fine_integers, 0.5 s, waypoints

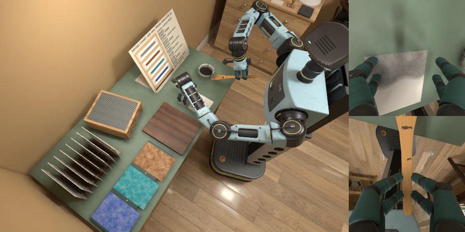R 249 -133 979, -43 4 -90, -8 -100 0, 11, tips 19 -13 131, 19 14 131, -19 14 130, -19 -13 131. L 526 -21 853, -11 -31 -94, -31 -89 33, 101, tips 19 58 131, 19 -59 131, -19 -58 131, -19 58 131. Base. Camera 475 648 1853, 8 -45 -89, -97 -25 4
24858,-13337,97896,-30398,1281,6913,1113,1887,-1309,13099,1857,1425,13116,-1857,1440,13004,-1857,-1282,13051,52596,-2062,85325,27731,-4681,-845,10095,1857,5800,13081,1857,-5915,13103,-1857,-5844,13138,-1857,5814,13133,0,0,0

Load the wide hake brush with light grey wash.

26966,-17112,98359,-30409,1282,7232,0,1887,1061,11942,1857,-2396,10444,-1857,-2107,10546,-1857,2192,10740,52629,-2020,84823,27560,-4649,-867,10144,1857,5820,13077,1857,-5915,13003,-1857,-5814,13155,-1857,5845,13125,2,10,1
